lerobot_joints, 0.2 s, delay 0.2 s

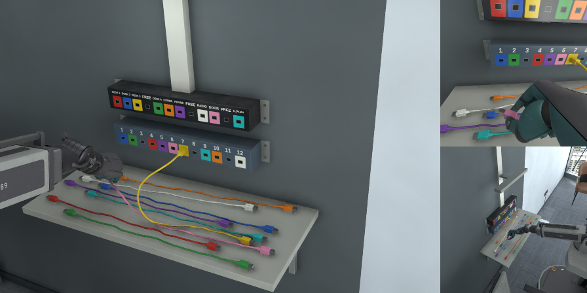R joints -7 74 19 14 -28 33, 670 139 89, 19 54 -82, 92 -38 -4, 0, tips 16 44 120, 15 67 122, 7 34 73, -8 28 64, -17 31 57. Torso joints 688. Base. Camera -254 -810 820, 76 45 -46, 49 -87 -5
{"j1.pos": -7.4, "j2.pos": 73.8, "j3.pos": 19.4, "j4.pos": 13.8, "j5.pos": -27.6, "j6.pos": 32.9, "grip.pos": 0, "thumb_x.pos": 16.4, "thumb_y.pos": 44.5, "thumb_z.pos": 120.4, "index_x.pos": 15.3, "index_y.pos": 67.5, "index_z.pos": 122.4, "middle_x.pos": 7.2, "middle_y.pos": 33.7, "middle_z.pos": 72.6, "ring_x.pos": -7.7, "ring_y.pos": 28.3, "ring_z.pos": 64.4, "little_x.pos": -17.1, "little_y.pos": 31.4, "little_z.pos": 56.6, "t1.pos": 688.1, "forward.pos": 0.0, "left.pos": 0.0, "turn_left.pos": 0.0}

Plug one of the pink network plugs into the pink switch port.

{"j1.pos": -8.7, "j2.pos": 77.4, "j3.pos": 29.3, "j4.pos": -16.2, "j5.pos": -32.0, "j6.pos": 72.2, "grip.pos": 0, "thumb_x.pos": 20.4, "thumb_y.pos": 74.2, "thumb_z.pos": 101.8, "index_x.pos": 20.7, "index_y.pos": 34.9, "index_z.pos": 109.9, "middle_x.pos": 7.2, "middle_y.pos": 33.0, "middle_z.pos": 70.7, "ring_x.pos": -8.7, "ring_y.pos": 29.3, "ring_z.pos": 62.4, "little_x.pos": -16.5, "little_y.pos": 31.2, "little_z.pos": 57.7, "t1.pos": 688.2, "forward.pos": 0.1, "left.pos": 0.0, "turn_left.pos": 0.0}
